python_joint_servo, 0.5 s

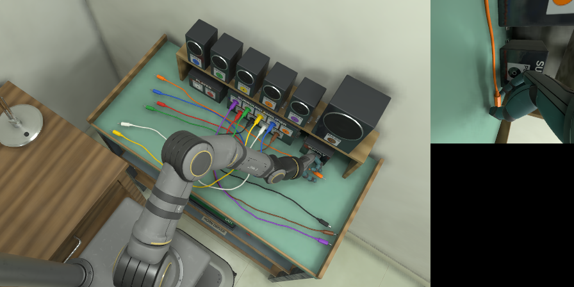R joints -14 57 -35 101 24 -20 -36, 562 -228 11, 5 -69 -72, 100 2 5, 13, tips 12 22 105, 13 58 105, 5 36 62. Torso joints 589. Base. Camera 111 -148 1062, 32 21 -92, 56 -83 0
arm.servo_j([-0.246, 1.002, -0.619, 1.765, 0.418, -0.341, -0.627])
arm.gripper.move(0.013)
arm.move_thumb(0.012, 0.022, 0.105)
arm.move_index(0.013, 0.058, 0.105)
arm.move_middle(0.005, 0.036, 0.062)
torso.move(0.589)
base.move(0.000, 0.000, 0.000)

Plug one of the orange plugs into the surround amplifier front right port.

arm.servo_j([-0.247, 1.019, -0.622, 1.740, 0.429, -0.329, -0.628])
arm.gripper.move(0.003)
arm.move_thumb(0.012, 0.029, 0.105)
arm.move_index(0.013, 0.050, 0.105)
